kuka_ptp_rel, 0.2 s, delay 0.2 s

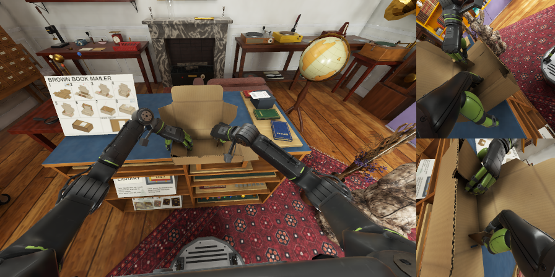R joints 40 31 -47 103 33 -57 -10, 561 -91 887, 44 -11 -89, 55 82 17, 0, tips 12 42 121, 17 52 126, 6 45 63, -10 43 56, -22 42 51. L joints 49 22 -37 74 75 -85 -65, 535 105 866, 7 -3 -100, 4 100 -3, 90, tips 15 4 124, 21 -102 125, 4 -98 125, -13 -99 121, -28 -99 105. Torso joints 419. Base. Head -4 47. Camera 102 -6 1393, 68 -5 -73, -7 -100 0

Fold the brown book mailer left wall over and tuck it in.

L: PTP_REL {A1 -0.09, A2 0.12, A3 0.05, A4 0.24, A5 0.03, A6 -0.05, A7 0.09}
L: GRIP(87.9)
L: SET_index({index_x 1.0, index_y 0.7, index_z -1.0})
